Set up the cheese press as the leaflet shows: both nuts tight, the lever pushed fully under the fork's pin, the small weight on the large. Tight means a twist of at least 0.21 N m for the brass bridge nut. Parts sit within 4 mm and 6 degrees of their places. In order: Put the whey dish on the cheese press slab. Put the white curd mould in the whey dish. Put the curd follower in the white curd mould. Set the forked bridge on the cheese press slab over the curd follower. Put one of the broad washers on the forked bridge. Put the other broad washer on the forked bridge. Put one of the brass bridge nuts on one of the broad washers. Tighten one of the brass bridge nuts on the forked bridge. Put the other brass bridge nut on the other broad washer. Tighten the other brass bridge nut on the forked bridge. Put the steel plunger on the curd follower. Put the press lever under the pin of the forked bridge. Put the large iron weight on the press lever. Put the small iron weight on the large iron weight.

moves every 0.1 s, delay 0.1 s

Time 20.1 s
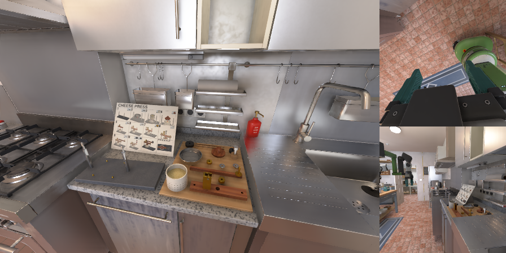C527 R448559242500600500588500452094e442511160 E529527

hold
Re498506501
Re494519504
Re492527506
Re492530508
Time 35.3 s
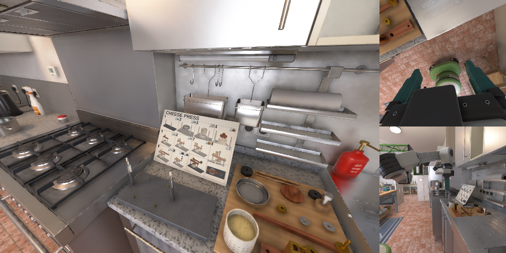C527 R613559236500600501578500438094e618527158 E529527

B538515547
B538515546
B536514543
B532512540
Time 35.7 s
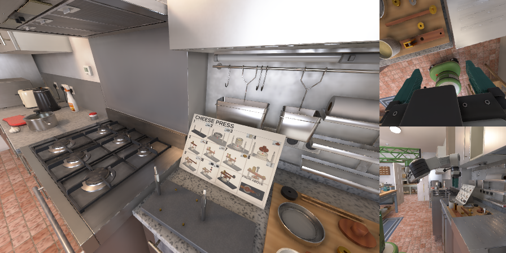C527 R613559236500600500578500438094e618527158 E529527

B528511535
B523509528
B517506521
B511504513
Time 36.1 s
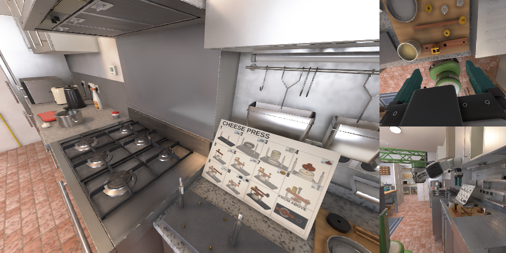C527 R613559235500600500578500438094e618527155 E529527

hold
hold
hold
hold
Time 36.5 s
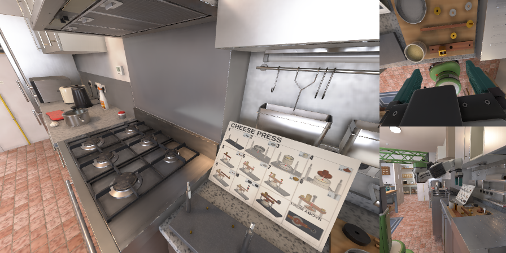C527 R613559236500600500578500438094e618527154 E529527

hold
hold
R500502500
R500508500e500509500
R500516500e500517500
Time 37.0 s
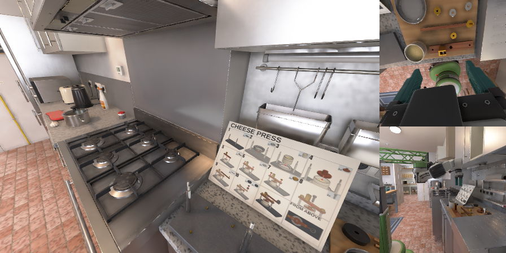C527 R613559236500600501578500438094e618527154 E529527

R500523500e500523500
R500527500e500525500
R500528500e500526499
R500524500e500524500
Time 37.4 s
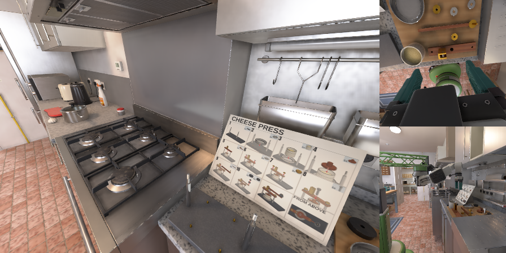C527 R613561236500600501578500438094e618528153 E529527

R500522499e500523500
R500521499e500522500
R500518500e500519500
R499512500e500514501
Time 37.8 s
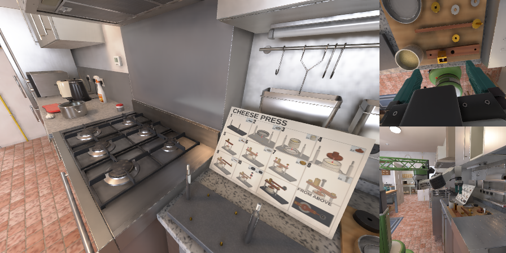C527 R613560235500600501578500438094e618528153 E529527

R499504500
R500500500
hold
hold
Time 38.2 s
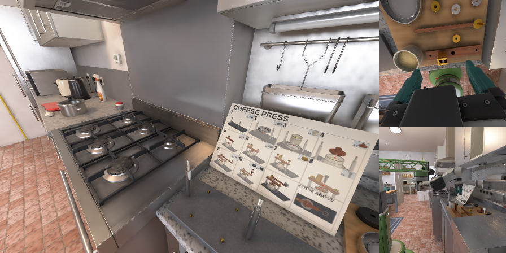C527 R613560236500600501578500438094e618527154 E529527

hold
E495503
E476512
E446528
E413546
E384562
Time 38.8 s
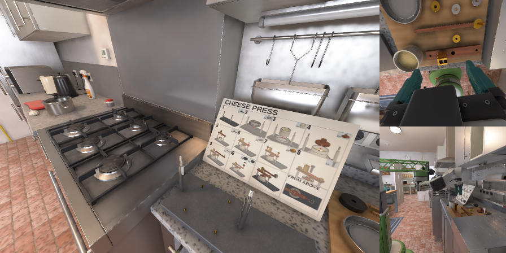C531 R611558251500600501586500449094e627526170 E522531

E366571
E361574
E370569
E392558
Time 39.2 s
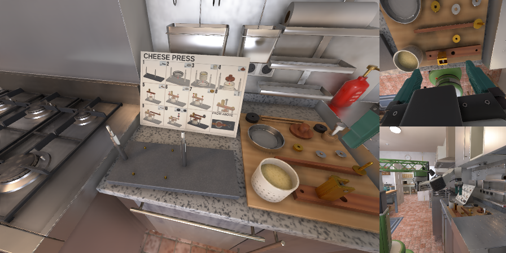C548 R582552310500600500600500503094e639520251 E489548

E424540
hold
hold
hold
